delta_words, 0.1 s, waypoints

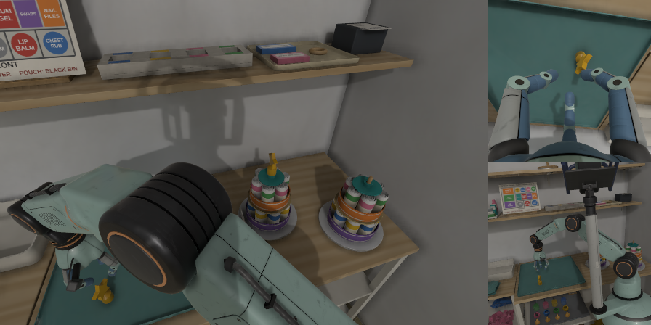R -368 583 283, 1 100 2, -99 1 11, 42, tips 0 -29 147, 25 14 147, -25 14 147. Base. Camera 729, 0 63 78, 100 0 0

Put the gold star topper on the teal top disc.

R left 19 down 8 near 5 tipaway 4 ccw 2t500500500i500500500m500500500 B500499500
